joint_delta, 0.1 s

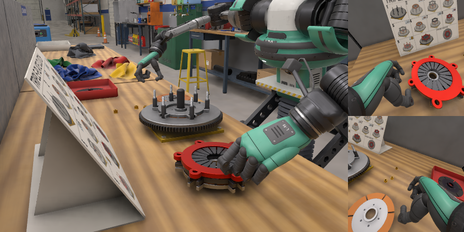R joints 81 100 -90 115 109 -34 4, 437 -346 70, -4 43 -90, 99 10 0, 29, tips 16 17 107, 16 78 108, 6 44 74, -10 41 66, -21 39 60. L joints 116 92 -123 98 116 -36 -2, 494 407 62, 0 -45 -89, -100 0 0, 27, tips 16 -18 107, 16 -76 108, 6 -43 74, -10 -40 66, -21 -39 60. Torso joints 230. Base. Camera 796 820 342, -35 -88 -32, -93 37 -1

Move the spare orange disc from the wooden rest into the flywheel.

R533513462540562460382500t500499500i500500500m500500499l500500500 L499499499499501501499501t500500500i500499500m500500500r500500499l500500500 B500500500
